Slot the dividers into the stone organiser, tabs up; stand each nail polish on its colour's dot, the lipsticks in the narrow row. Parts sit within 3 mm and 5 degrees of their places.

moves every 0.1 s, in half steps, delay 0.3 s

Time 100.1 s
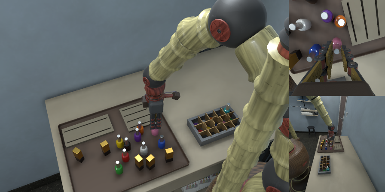C549 R502730413500600500488500599015e543577366

R500494498500500500495
R500488498
R502478498
R502464498
R507448497
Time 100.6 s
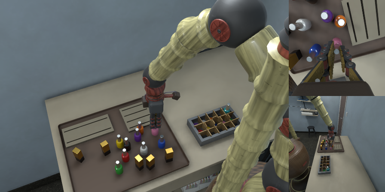C549 R502730413500600500488500599012e543577366

R522432501
R548426505
R578438507
R598456509
R610476510
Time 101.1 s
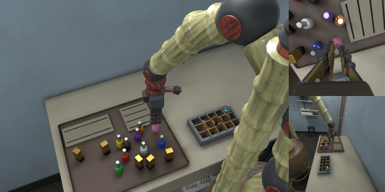C549 R503721413500600500488500599012e548572361

R612486513
R612492511
R612494511500500498500
R614496511
R614498511
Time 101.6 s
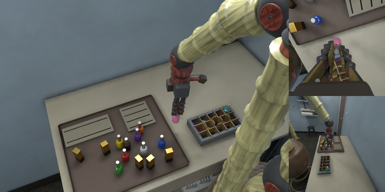C549 R527711416499600500488500599012e562565355

R614500511
R615502509
R613504509
R605506509
R580510508
